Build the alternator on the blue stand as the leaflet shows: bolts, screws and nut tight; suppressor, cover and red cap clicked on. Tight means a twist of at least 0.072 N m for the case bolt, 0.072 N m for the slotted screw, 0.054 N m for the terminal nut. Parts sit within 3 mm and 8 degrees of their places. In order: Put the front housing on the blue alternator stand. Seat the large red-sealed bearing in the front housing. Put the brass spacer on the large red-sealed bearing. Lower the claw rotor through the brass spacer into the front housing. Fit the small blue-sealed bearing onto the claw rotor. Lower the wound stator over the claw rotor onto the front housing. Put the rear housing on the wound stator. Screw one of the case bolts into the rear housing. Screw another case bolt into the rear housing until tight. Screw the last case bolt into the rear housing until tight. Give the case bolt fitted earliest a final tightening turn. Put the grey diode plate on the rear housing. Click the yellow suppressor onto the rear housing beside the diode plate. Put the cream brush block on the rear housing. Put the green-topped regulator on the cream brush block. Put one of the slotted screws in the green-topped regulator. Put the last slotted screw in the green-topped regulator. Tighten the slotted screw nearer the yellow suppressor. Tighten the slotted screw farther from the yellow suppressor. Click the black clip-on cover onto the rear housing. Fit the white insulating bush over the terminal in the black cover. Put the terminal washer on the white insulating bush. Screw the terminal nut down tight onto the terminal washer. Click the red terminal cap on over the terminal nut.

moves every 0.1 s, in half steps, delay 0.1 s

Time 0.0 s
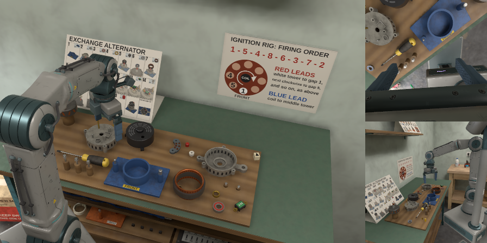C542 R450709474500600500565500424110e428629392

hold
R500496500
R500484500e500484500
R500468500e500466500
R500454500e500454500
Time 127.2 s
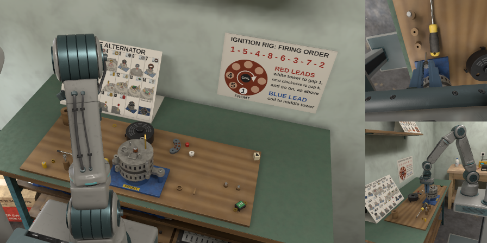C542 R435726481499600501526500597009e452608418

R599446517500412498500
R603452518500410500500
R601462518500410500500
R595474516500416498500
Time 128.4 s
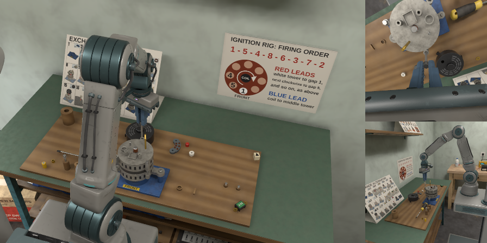C542 R475715489500600500417500556009e467608416

hold
hold
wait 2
R500504500
R500508500
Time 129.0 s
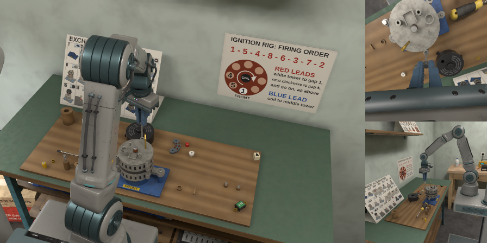C542 R475715489500600500417500556009e467608416

R500510500
R500512500
R500512500
R500512500
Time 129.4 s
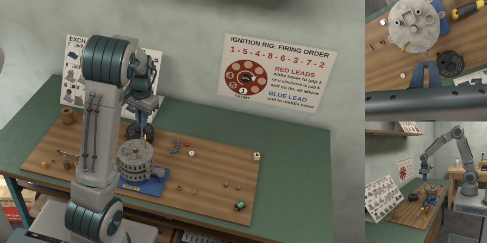C542 R475718489500600500417500556009e467609417

R500512500
R500512500
R500512500
R500512500
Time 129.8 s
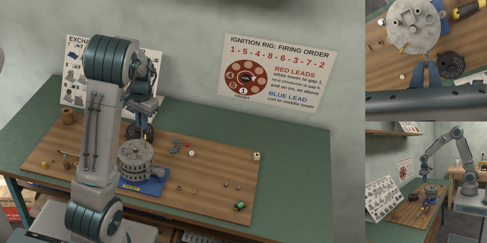C542 R475720489500600500417500556009e468609419

R500512500e493502506
R500512498
R500512498
R500512500
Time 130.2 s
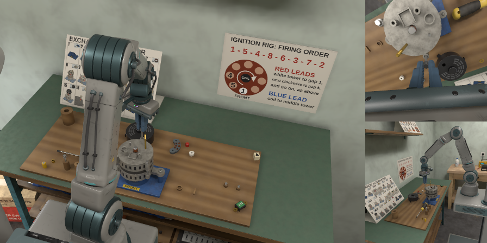C542 R475723489500600500417500556009e467610420

R500512500
R500512500
R500512500
R500510500
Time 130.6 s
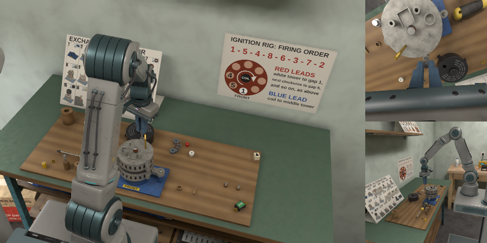C542 R475725489500600500417500556009e468610422

R500510500
R500512500
R500512500
R500512500
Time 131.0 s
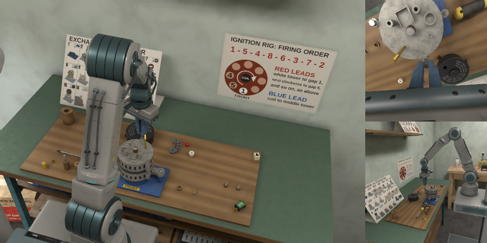C542 R475728489500600500417500556009e468611423

R500512500
R500512500
R500512500
R500512500
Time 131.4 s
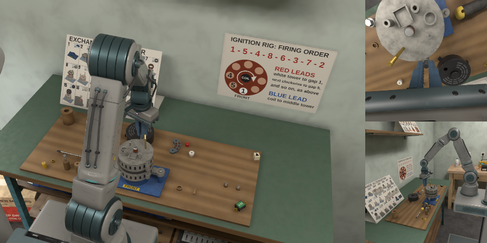C542 R475730489500600500417500556009e469612425

R500510500
R500506500
R500500500
hold
hold
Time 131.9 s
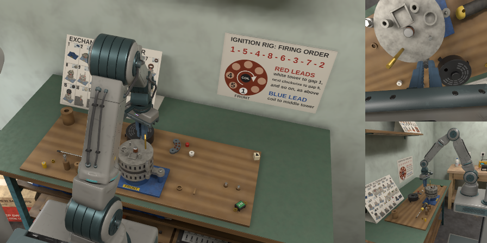C542 R475731489500600500417500556009e469612426

hold
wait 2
R500500500500544500500
R500500500500588500500
R500500500500608498500
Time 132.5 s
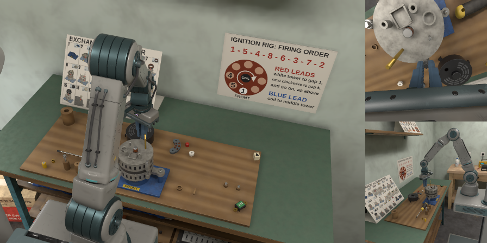C542 R475731489500600500423500564009e468612426

R500500500500608498500
R500500500500610500500
R500500500500610500500
R500500500500610500500
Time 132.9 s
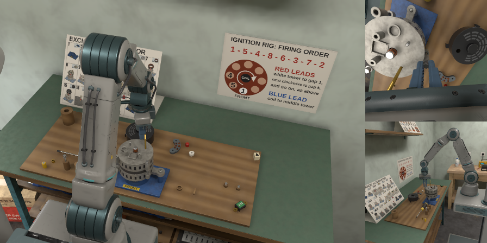C542 R475731489500600500491500600009e464612426

R500500500500610500500
R500500500500610500500
R500500502500610500500
R500500502500610498500
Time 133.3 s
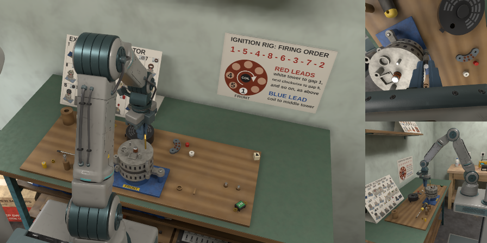C542 R475731489500600500564500577009e460612427

R500500502500608498500e471502507
R500500502502608500500
R500500502502610500500
R502500501502610500500
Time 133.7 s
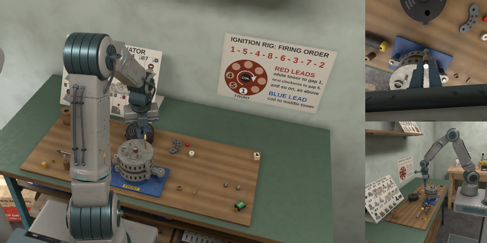C542 R475731489500600500599500510009e455613428

R502500501500610500500
R502500501500610500500
R502500501502610500500
R502498501501610498500e465506509
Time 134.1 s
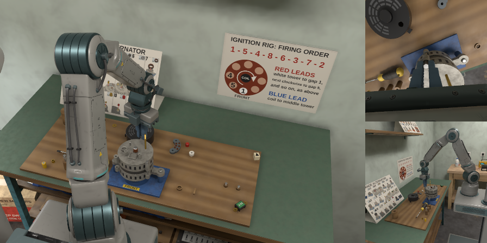C542 R475731489500600500577500437009e450613430

R502498501500610498500
R502498501500610500500
R502498501502610500500
R502498501502608500500
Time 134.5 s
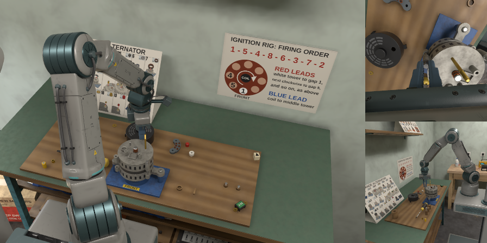C542 R475731489500600500510500400009e444615431

R502498501501608498500
R502498501501610498500
R504498499502610500500e456520513
R502498500502610500500
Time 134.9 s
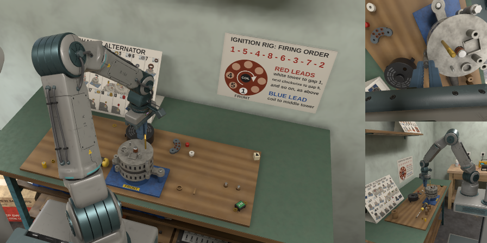C542 R475732489500600500437500422009e437617433

R502498500500602498500
R502498500500566498500
R502498500500526500500
hold
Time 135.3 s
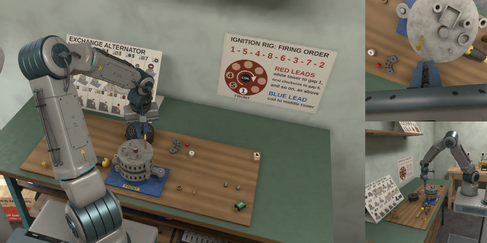C542 R475732489500600500402500478009e428621436

hold
R502498500500540498500
R502498500500580500500
R502498500502598500500
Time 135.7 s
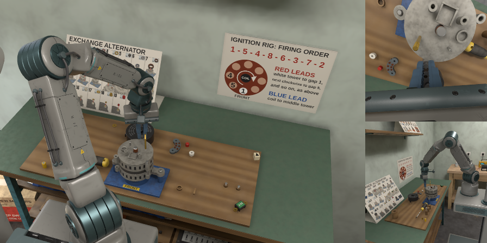C542 R475732489500600500401500489009e427622436

R502498500501592498500
R502498500500560498500
hold
R502498500500504500500
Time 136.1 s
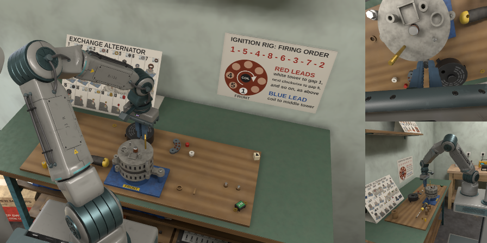C542 R475732489500600500412500547009e420627438

hold
R500500500
hold
hold
hold
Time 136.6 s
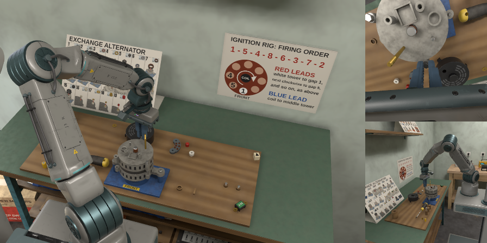C542 R475732489500600500413500549009e420627439

R500500500500500500510
hold
hold
hold
R500500500500496500500
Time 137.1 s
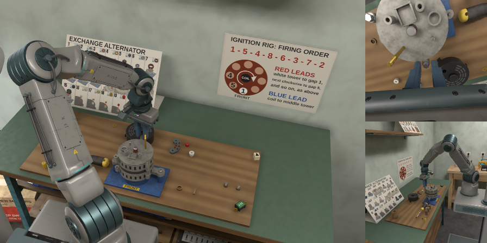C542 R475732489500600500413500549019e420627439

R502498500500464500500
R502498500500422500500
R502498500500394500500
R500500500498388500500
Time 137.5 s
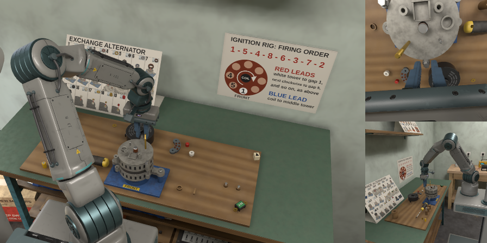C542 R475732489500600500401500515019e423625437

R500500500498388500500
R500500500500388500500
R501498498500386500500
R500498498500386500500
